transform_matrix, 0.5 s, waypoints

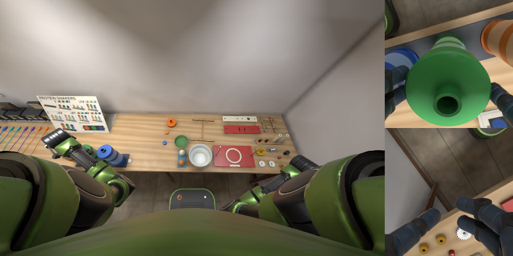R 193 -518 165, 0 0 -100, 48 88 1, 16, tips 0 -17 145, 12 16 147, -12 16 147. L 367 646 196, 0 0 -100, 38 93 0, 81, tips 0 49 145, 12 -50 147, -12 -49 147. Base. Camera 99 1 924, 51 0 -86, 0 -100 0
right matrix: -0.877 0.480 0.005 0.193 0.480 0.877 0.003 -0.518 -0.003 0.005 -1.000 0.165; gripper: 0.016; thumb: 0.000 -0.017 0.145; index: 0.012 0.016 0.147; middle: -0.012 0.016 0.147
left matrix: -0.927 0.376 0.000 0.367 0.376 0.927 -0.004 0.646 -0.002 -0.004 -1.000 0.196; gripper: 0.081; thumb: 0.000 0.049 0.145; index: 0.012 -0.050 0.147; middle: -0.012 -0.049 0.147
base: 0.000 0.000 0.000

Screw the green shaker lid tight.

right matrix: -0.877 0.480 0.005 0.193 0.480 0.877 0.003 -0.519 -0.003 0.005 -1.000 0.165; thumb: 0.000 -0.018 0.146
left matrix: -0.761 -0.649 0.001 0.367 -0.649 0.761 -0.004 0.646 0.001 -0.004 -1.000 0.196; gripper: 0.093; thumb: 0.000 0.056 0.145; index: 0.012 -0.054 0.147; middle: -0.012 -0.053 0.147
